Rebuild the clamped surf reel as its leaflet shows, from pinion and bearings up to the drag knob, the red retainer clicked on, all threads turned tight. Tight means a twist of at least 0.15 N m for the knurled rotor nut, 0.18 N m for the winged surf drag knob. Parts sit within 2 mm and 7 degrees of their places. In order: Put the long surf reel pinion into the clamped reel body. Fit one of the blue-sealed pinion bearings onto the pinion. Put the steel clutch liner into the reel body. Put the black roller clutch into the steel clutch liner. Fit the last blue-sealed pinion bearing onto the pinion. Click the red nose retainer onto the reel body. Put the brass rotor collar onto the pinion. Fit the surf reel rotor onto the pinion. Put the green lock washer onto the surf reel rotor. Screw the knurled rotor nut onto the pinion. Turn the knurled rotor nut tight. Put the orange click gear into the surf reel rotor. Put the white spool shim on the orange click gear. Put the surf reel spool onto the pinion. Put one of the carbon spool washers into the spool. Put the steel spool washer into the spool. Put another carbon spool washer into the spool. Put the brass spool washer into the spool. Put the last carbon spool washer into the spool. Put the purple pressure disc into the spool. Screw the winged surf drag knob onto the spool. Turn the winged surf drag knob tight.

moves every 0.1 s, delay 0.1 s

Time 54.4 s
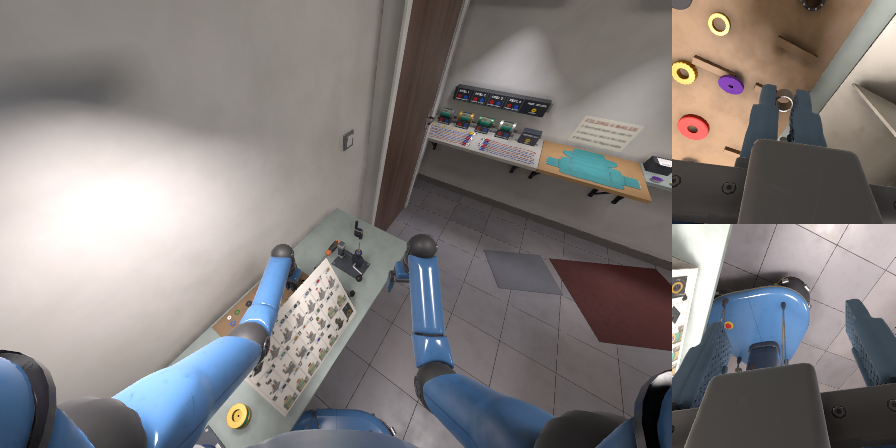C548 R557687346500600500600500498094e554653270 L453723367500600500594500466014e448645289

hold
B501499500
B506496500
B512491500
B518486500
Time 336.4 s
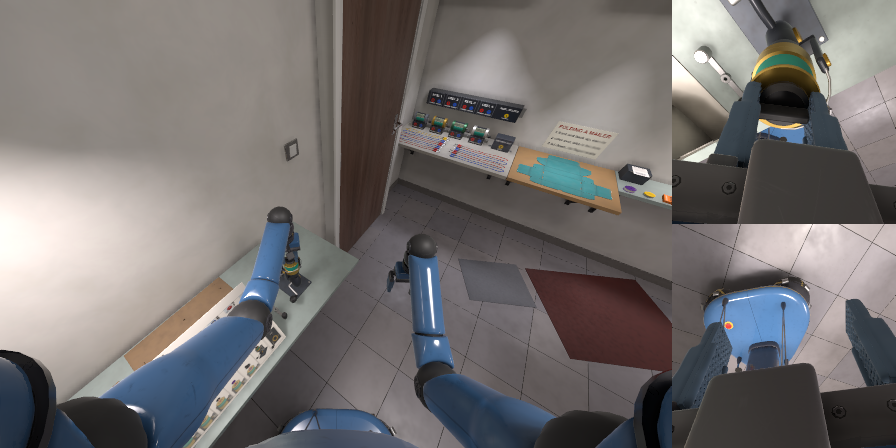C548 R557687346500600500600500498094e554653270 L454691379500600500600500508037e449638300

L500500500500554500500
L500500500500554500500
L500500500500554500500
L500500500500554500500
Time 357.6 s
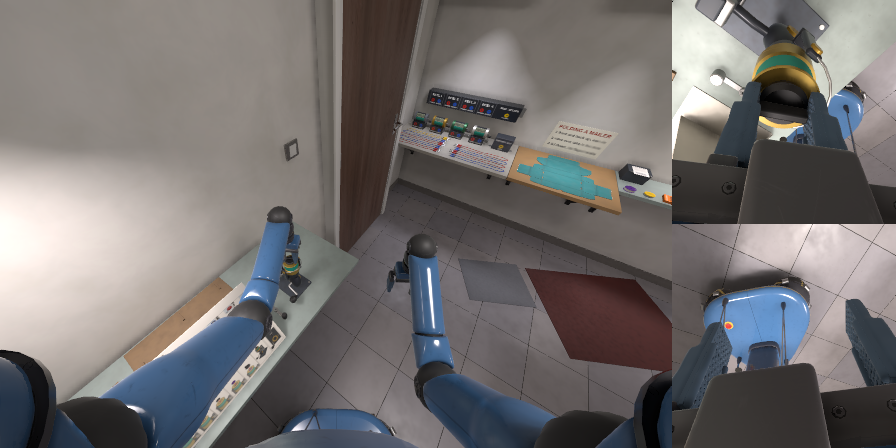C548 R557687346500600500600500498094e554653270 L454691379500600500597500476037e449638299

L500500498500554500500
L500500498500554500500
L500500498500554500500
L499500498500554500500
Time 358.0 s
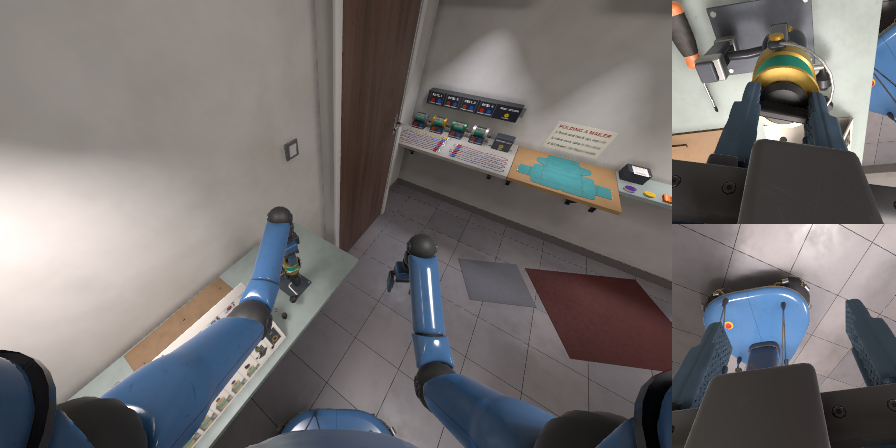C548 R557687346500600500600500498094e554653270 L454691379500600500548500412037e449638299

L499500499500554500500
L499500499500553500500
L499500499500553500500
L499500499500554500500
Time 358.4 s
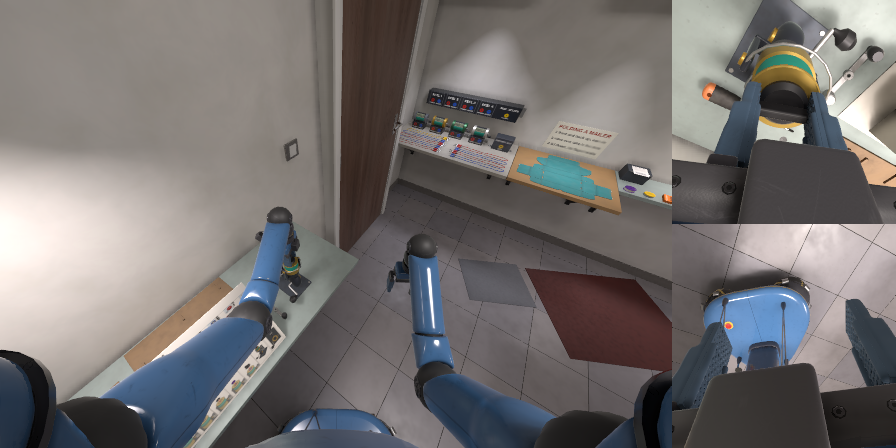C548 R557687346500600500600500498094e554653270 L454691379500600500468500405037e449638299

L499500499500554500500
L499500500500554500500
L500500500500550500500
L500500500500530500500
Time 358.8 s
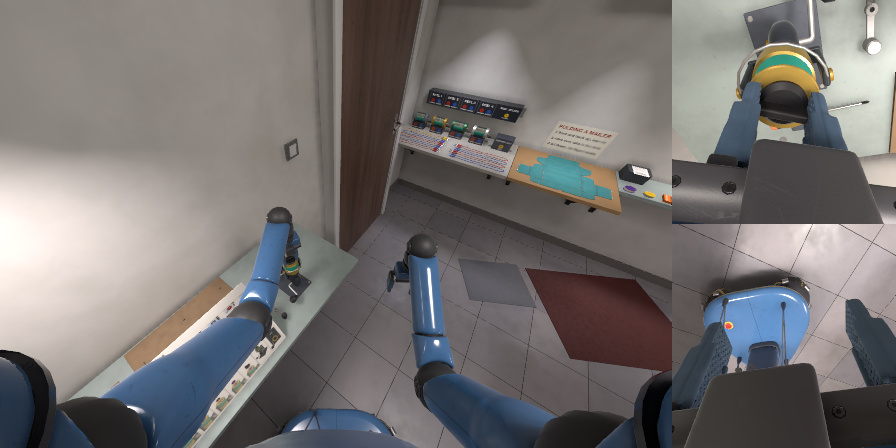C548 R557687346500600500600500498094e554653270 L454691379500600500408500460037e448638299

L500500500500510500500
hold
hold
L500500500500496500510
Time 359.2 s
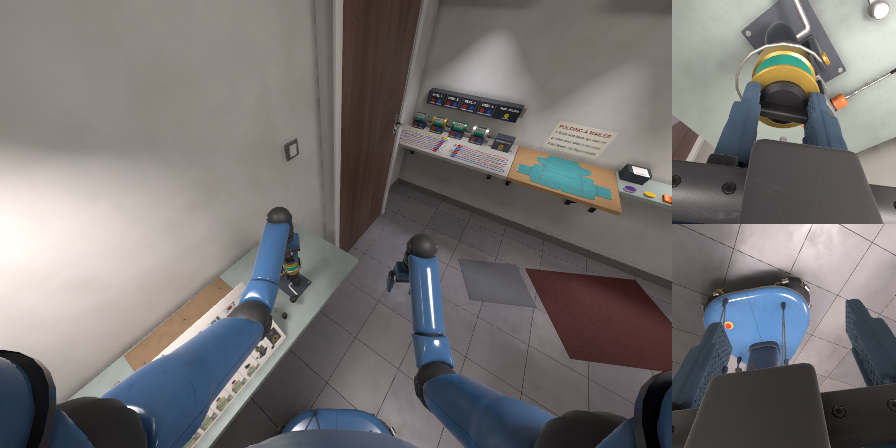C548 R557687346500600500600500498094e554653270 L454691379500600500401500486037e449638299

L500500500500489500508
L500500500500472500500
L500500500500455500500
L500499500500448500500
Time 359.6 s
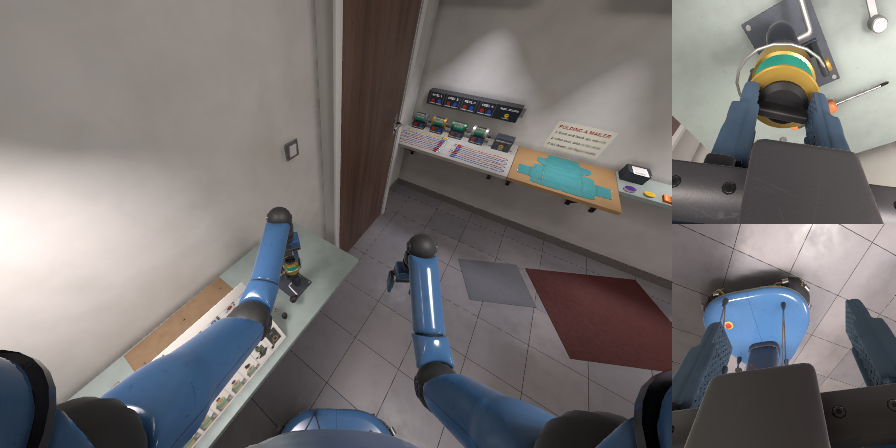C548 R557687346500600500600500498094e554653270 L454691379500600500406500465046e449638299

L500499500500446500500
L500500500500446500500
L500500499499447500500
L500499499499446500500
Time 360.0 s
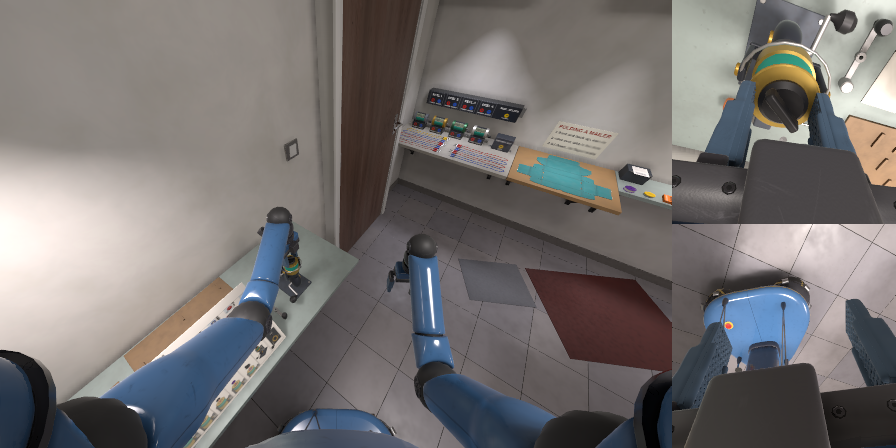C548 R557687346500600500600500498094e554653270 L454691379500600500462500408045e449638299

L500499500500446500500
L500499500500447500500
L500500500500446500500
L500500500500446500500
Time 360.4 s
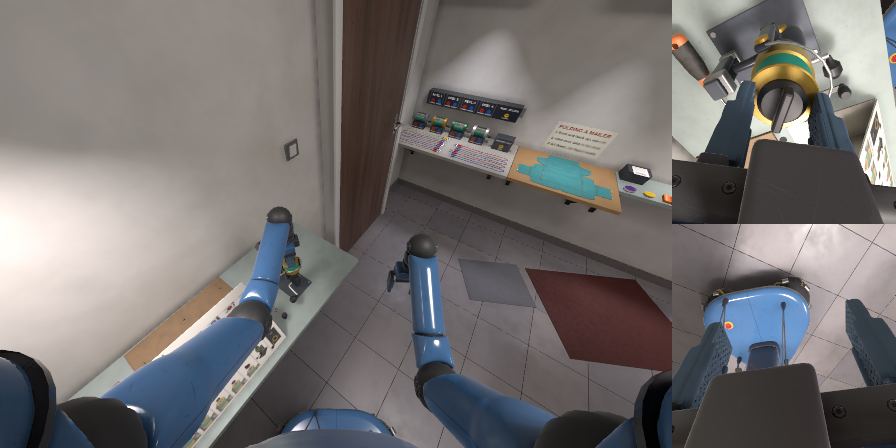C548 R557687346500600500600500498094e554653270 L454691379500600500542500409045e449638299

L500500500500447500500
L500499500500446500500
L500499500500446500500
L500500500500447500500
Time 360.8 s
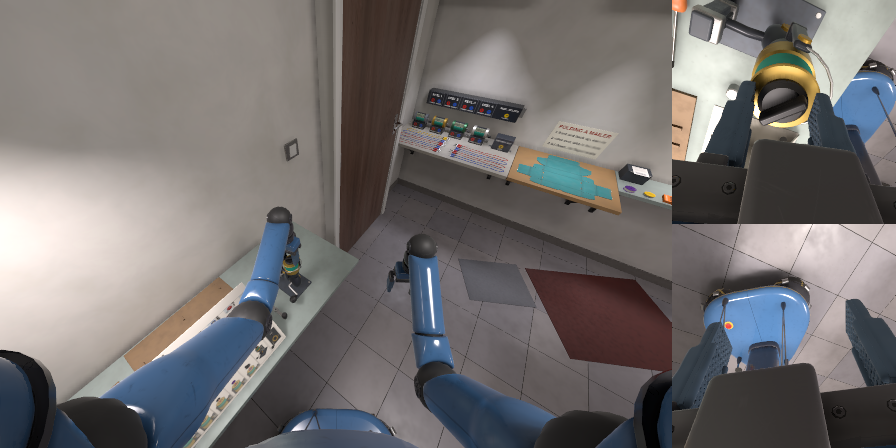C548 R557687346500600500600500498094e554653270 L454691379500600500595500470045e449638299

L500500500500447500500
L500499499500446500500
L500499499500446500500
L500500500500447500500
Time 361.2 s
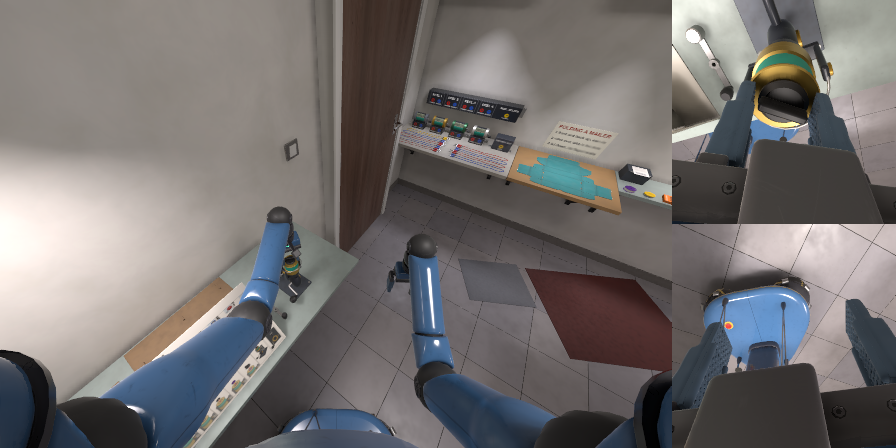C548 R557687346500600500600500498094e554653270 L454691379500600500587500550045e449638299

L500500500500446500500
L500500500500446500500
L500500500500446500500
L500499500500446500500
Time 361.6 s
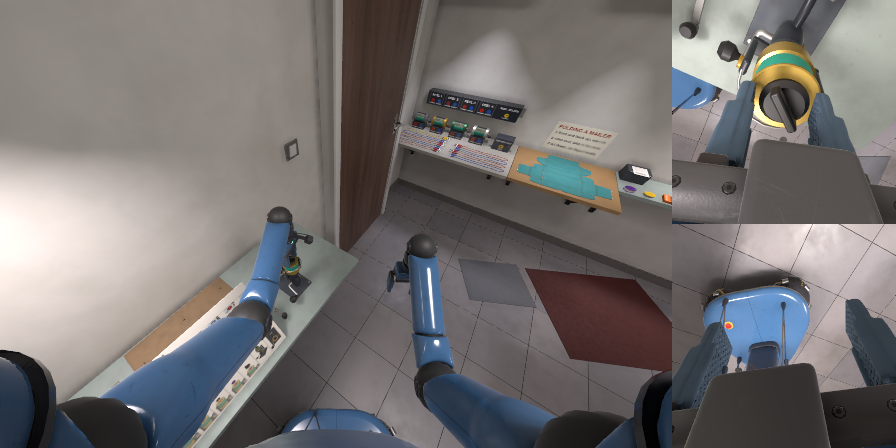C548 R557687346500600500600500498094e554653270 L454691379500600500522500598045e449638299

L500499499500446500500
L500500499500447500500
L500500500500447500500
L500499500500446500500
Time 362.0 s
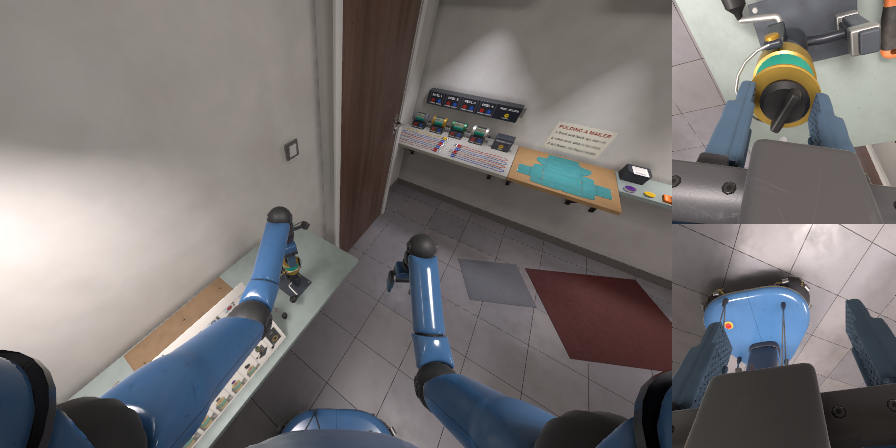C548 R557687346500600500600500498094e554653270 L454691379500600500443500582045e449638299

L500499500500450500500
L500500500500470500500
L500500500500490500500
hold
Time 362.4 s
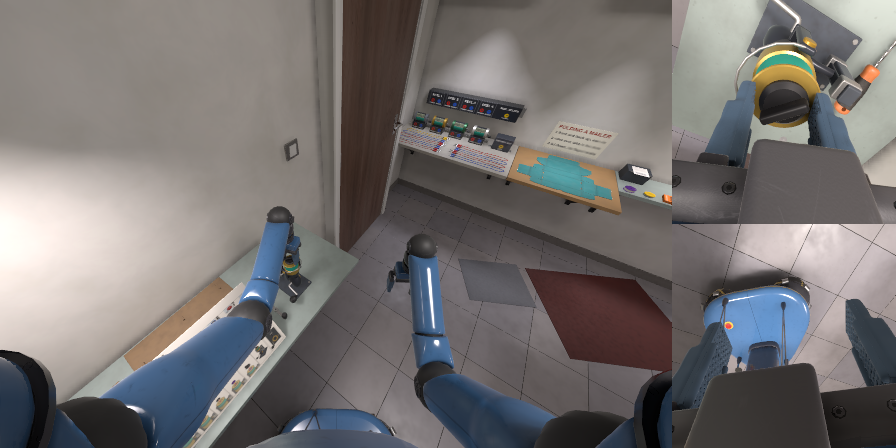C548 R557687346500600500600500498094e554653270 L454691379500600500404500529045e449638300

hold
L500500500501504500486
L500500500501511500500
L500500499500528500500
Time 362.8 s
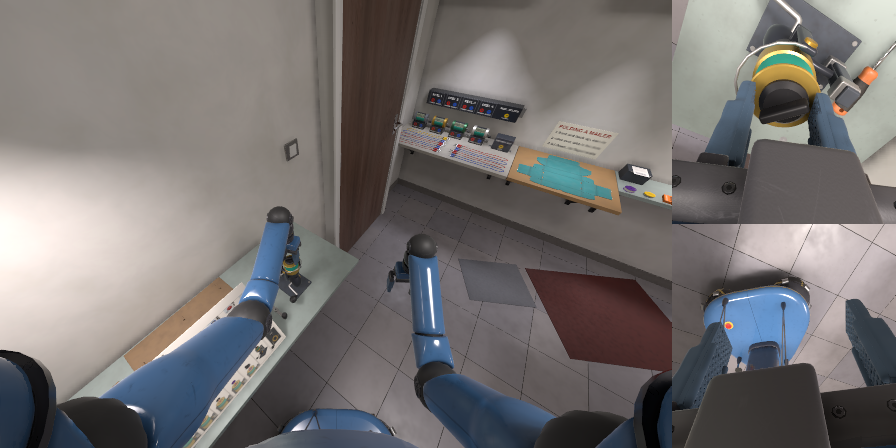C548 R557687346500600500600500498094e554653270 L454691379500600500404500530045e449638299

L500499499500545500500
L500499499500552500500
L500499499500554500500
L500499499500554500494
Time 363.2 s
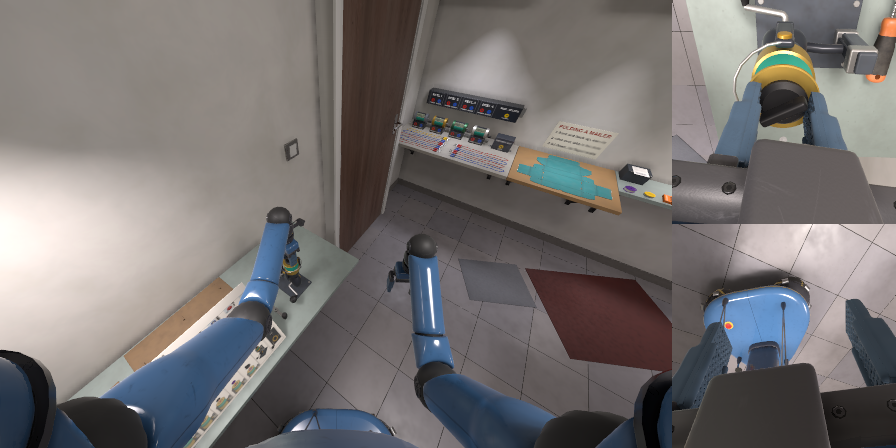C548 R557687346500600500600500498094e554653270 L454691379500600500437500578036e449638299

L501499499500554500500
L501499499500554500500
L501499499500554500500
L501499499500554500500
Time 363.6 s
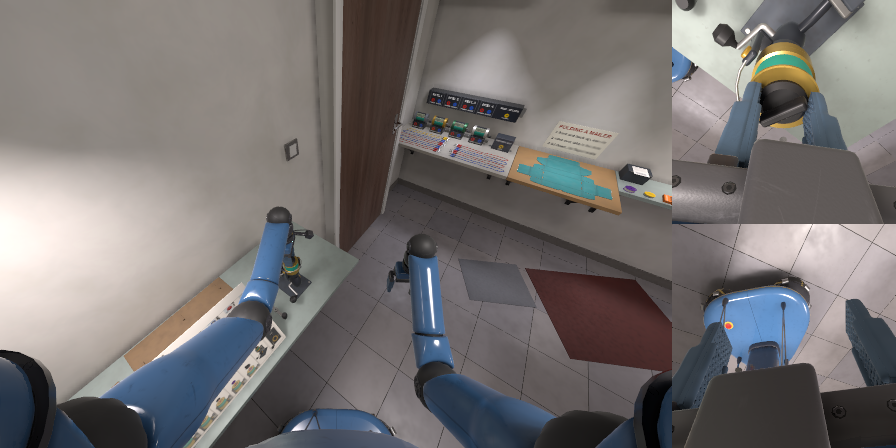C548 R557687346500600500600500498094e554653270 L454691379500600500516500599036e449638299

L501499499500554500500
L501499499500554500500
L500499499500553500500
L500499499500553500500
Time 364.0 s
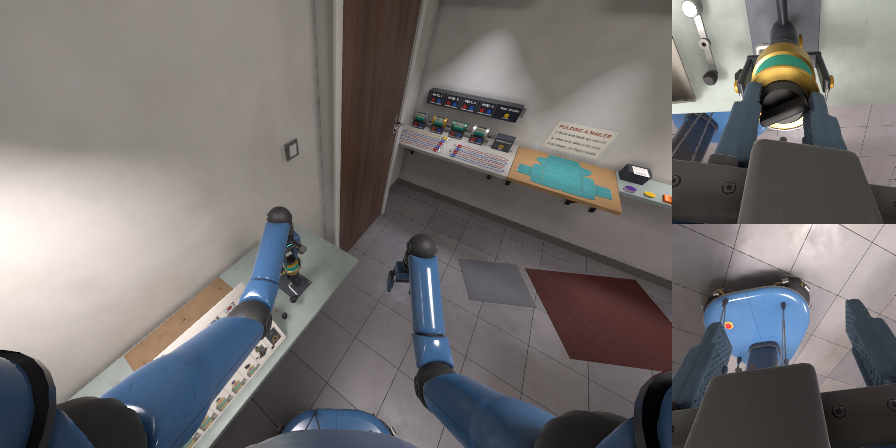C548 R557687346500600500600500498094e554653270 L454691379500600500583500555036e449638299

L500499499500554500500
L500499499500554500500
L500499499500554500500
L500499499500554500500
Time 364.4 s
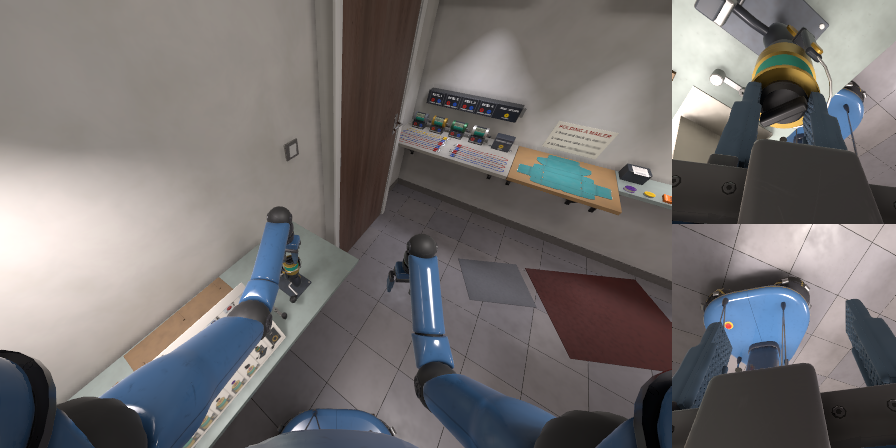C548 R557687346500600500600500498094e554653270 L454691379500600500597500476036e449638299

L500499499500553500500
L500499499500554500500
L500499499500554500500
L500499499500554500500
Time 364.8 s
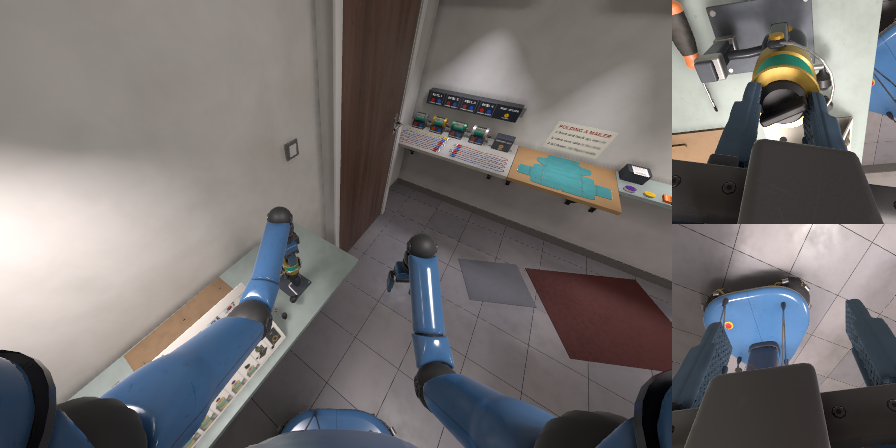C548 R557687346500600500600500498094e554653270 L454691379500600500548500412036e449638299

L500499499500554500500
L500499499500554500500
L500499499500553500500
L500499499500553500500
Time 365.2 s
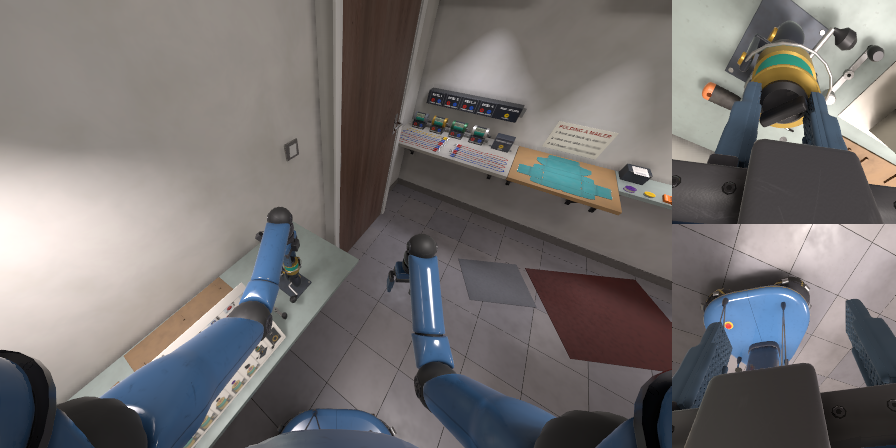C548 R557687346500600500600500498094e554653270 L454691379500600500468500405036e449638299

L500499499500554500500
L500499499500554500500
L500499499500550500500
L500499499500531500500
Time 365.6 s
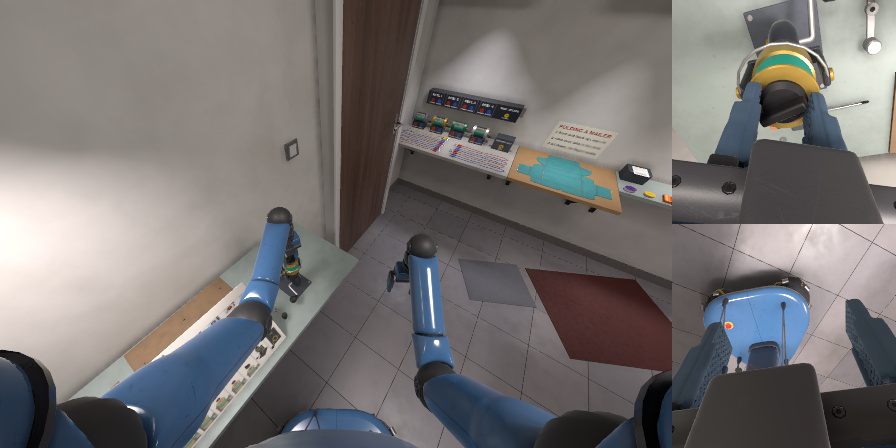C548 R557687346500600500600500498094e554653270 L454691379500600500409500459036e449638299

hold
hold
L500499500500500500500
hold
L500499500500499500510
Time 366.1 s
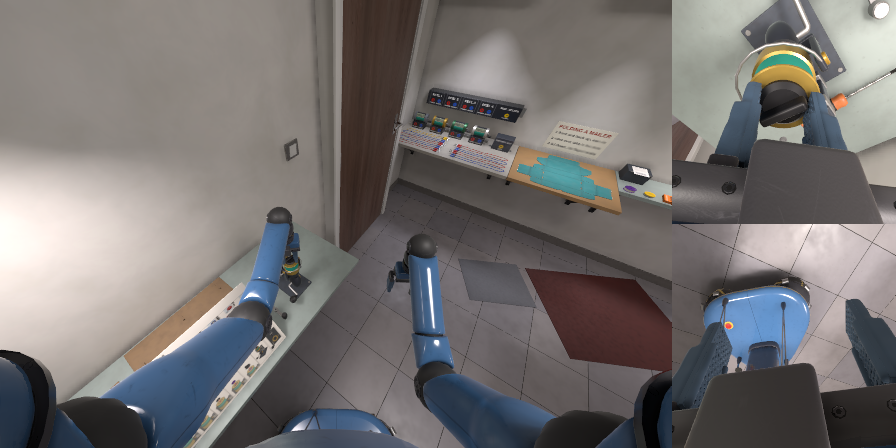C548 R557687346500600500600500498094e554653270 L454691379500600500401500486036e449638299

L500499499500496500509
L500499499500490500500
L500499499500473500500
L500499499500455500500
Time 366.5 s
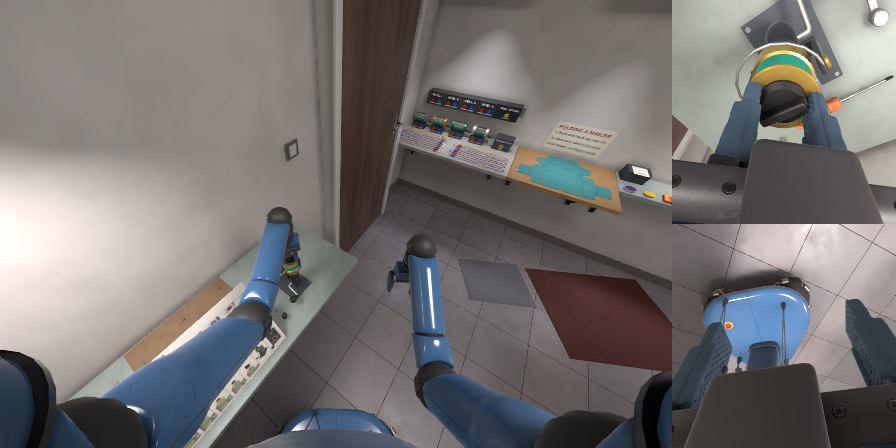C548 R557687346500600500600500498094e554653270 L454691379500600500404500473039e449638299

L500500500500448500500
L500500500500447500500
L500500500500447500500
L500500500499447500500
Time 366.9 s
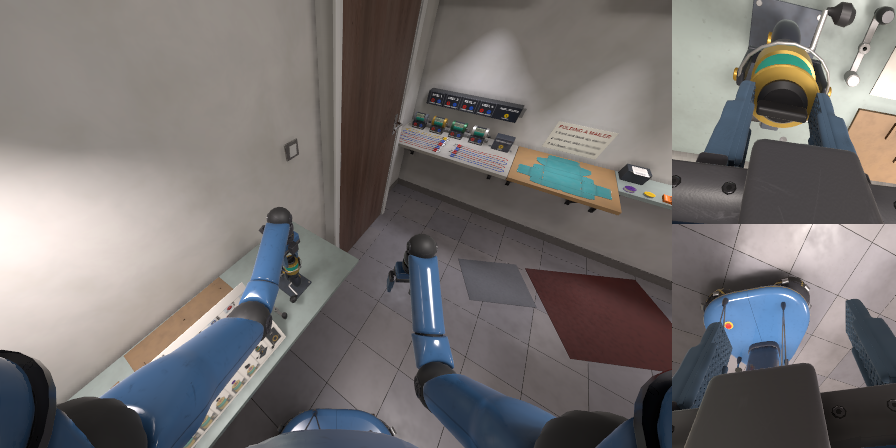C548 R557687346500600500600500498094e554653270 L454691379500600500452500412045e449638299

L500500500499447500500
L500499500500447500500
L500499499501447500500
L500499499500447500500
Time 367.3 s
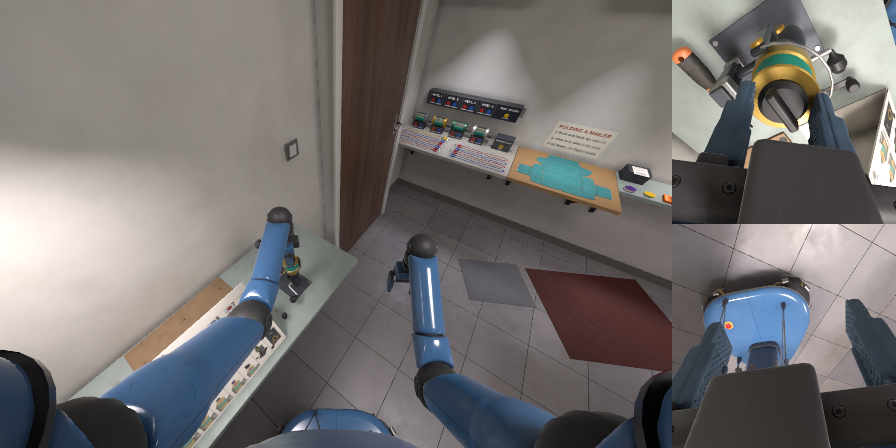C548 R557687346500600500600500498094e554653270 L454691379500600500531500405045e449638299

L500499500500447500500
L500500500500447500500
L500500500500447500500
L500500500500451500500
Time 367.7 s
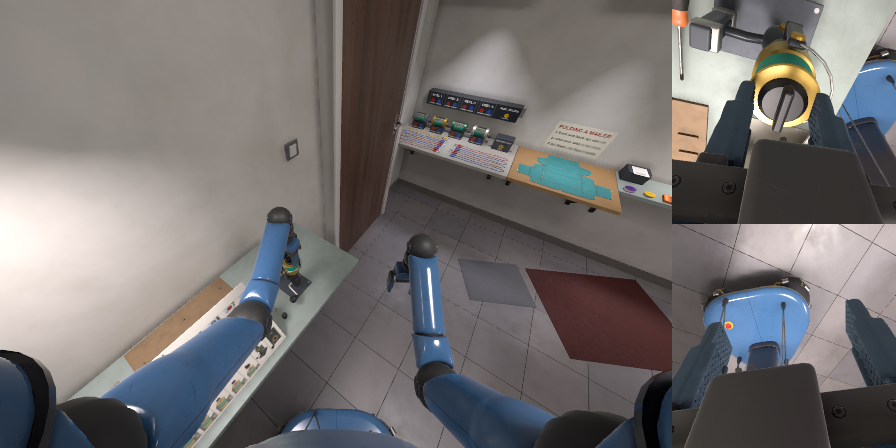C548 R557687346500600500600500498094e554653270 L454691379500600500590500457045e449638299

L500499500500470500500
L500499500500490500500
hold
hold
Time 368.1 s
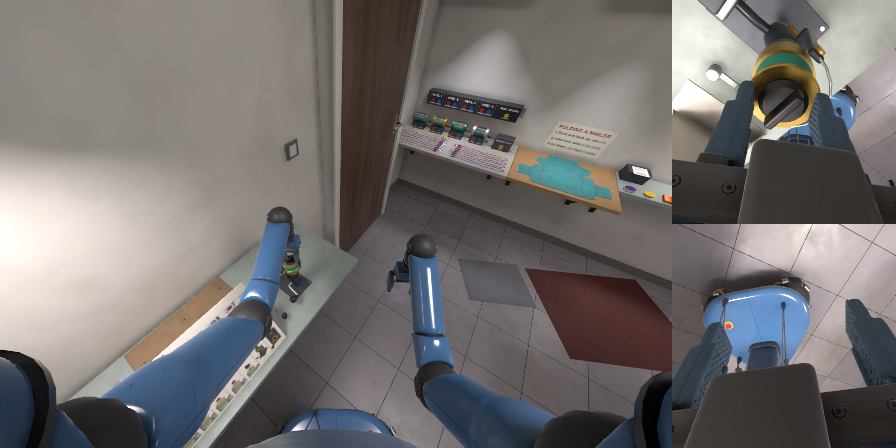C548 R557687346500600500600500498094e554653270 L454691379500600500600500493045e449638299

L500500499500504500485
L500500499500511500500
L500500500500527500500
L500500500500543500500
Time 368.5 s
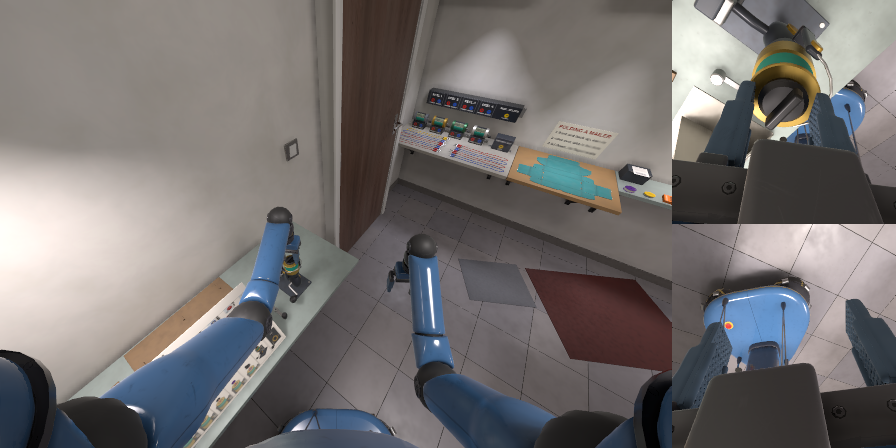C548 R557687346500600500600500498094e554653270 L454691379500600500598500480042e449638299

L500499500500550500500
L501499500500551500500
L501499500500551500500
L501500499500552500500
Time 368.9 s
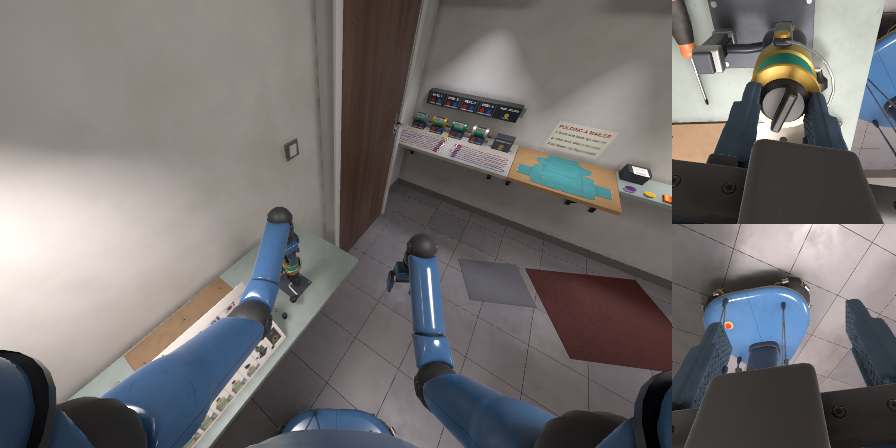C548 R557687346500600500600500498094e554653270 L454691379500600500558500419038e449638299

L500500499500553500500
L500500499500553500504
L500500499500553500500
L501499499500553500500
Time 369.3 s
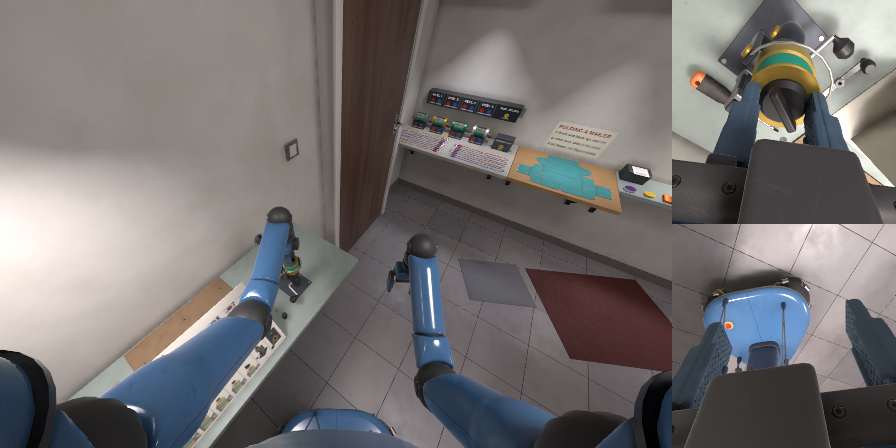C548 R557687346500600500600500498094e554653270 L454691379500600500483500401037e449638299

L500499499500553500500
L500500499500550500500
L500500499500531500500
L500500499500512500500
